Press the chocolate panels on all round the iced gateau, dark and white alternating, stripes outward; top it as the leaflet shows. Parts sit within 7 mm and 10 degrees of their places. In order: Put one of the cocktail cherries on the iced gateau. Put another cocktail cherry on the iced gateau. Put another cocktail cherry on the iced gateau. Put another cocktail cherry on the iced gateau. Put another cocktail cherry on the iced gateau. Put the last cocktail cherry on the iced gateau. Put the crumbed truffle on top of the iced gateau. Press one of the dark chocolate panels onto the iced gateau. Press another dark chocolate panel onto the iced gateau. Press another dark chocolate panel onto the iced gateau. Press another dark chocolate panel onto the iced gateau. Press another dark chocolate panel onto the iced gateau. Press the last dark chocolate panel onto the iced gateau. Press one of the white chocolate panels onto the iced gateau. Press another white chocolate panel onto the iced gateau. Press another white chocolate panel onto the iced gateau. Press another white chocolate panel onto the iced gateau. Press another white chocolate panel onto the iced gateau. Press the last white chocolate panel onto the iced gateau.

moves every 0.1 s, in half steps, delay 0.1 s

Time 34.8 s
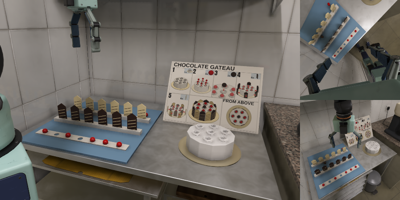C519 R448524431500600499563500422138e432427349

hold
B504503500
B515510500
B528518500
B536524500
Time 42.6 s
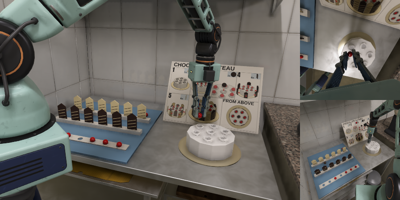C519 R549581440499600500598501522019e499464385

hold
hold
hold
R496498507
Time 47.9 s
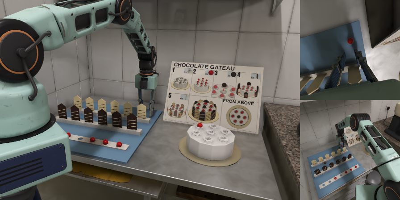C519 R497605499500600500595500470034e473492426

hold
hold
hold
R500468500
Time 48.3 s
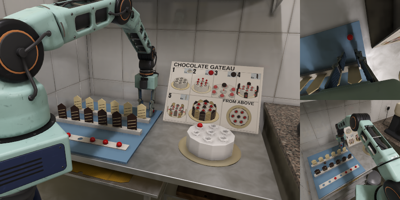C519 R497605499500600500595500470034e473492426

R500440500
R498444498
R498466498
R500486500
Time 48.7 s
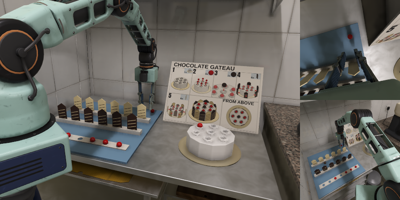C519 R497596498500600500595500470034e472485424

R500496500
hold
hold
R517494528509484498500
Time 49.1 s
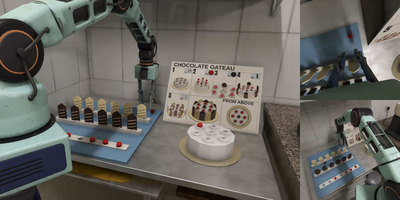C519 R497594498500600500595500470034e472484424

R533490554517468497500
R540498560517466497500
R534506552515470497500
R520506533511482496500
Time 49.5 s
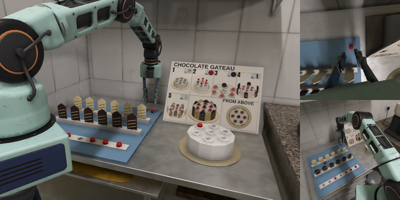C519 R505593510500599512600501493034e476493425

hold
hold
hold
R500522500
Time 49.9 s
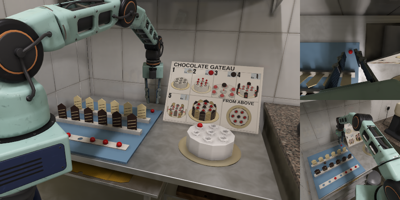C519 R505594511501599514600500495034e476493425

R500540500
R500546500
R500536502
R500528500
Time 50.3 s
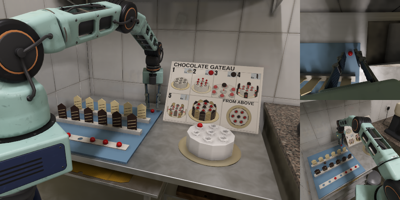C519 R505601511501599514600500495034e476497426

R500520500
R500510500
hold
hold
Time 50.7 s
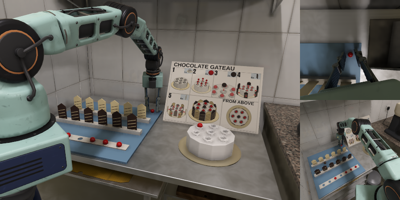C519 R505605511501599514600500495034e476500426

hold
R500500500500500500484
hold
hold
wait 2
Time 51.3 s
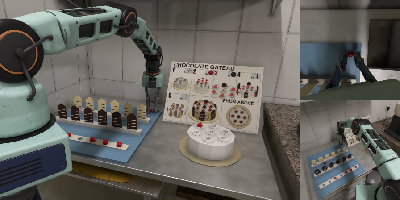C519 R505605511501599514600500495020e476500426

hold
R500482500
R500452498
R507420487
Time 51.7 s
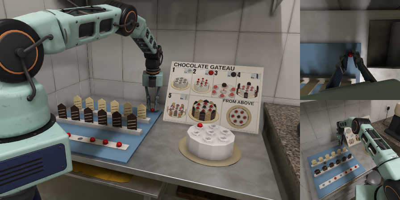C519 R505602512501599514600500495019e476499426

R513400470
R521400447
R534420419
R542452399
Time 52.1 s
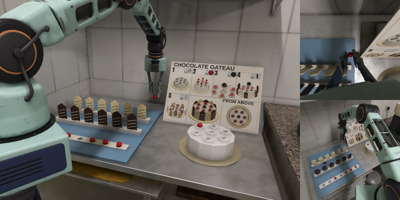C519 R509582503502599515600499495019e478481419

R550476388
R555492387
R561500394
R574502401
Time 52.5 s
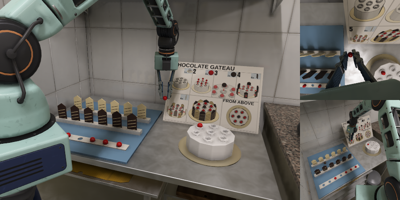C519 R522577476501599515600499495019e485462400

R585500406
R594500414
R600500423
R605502430
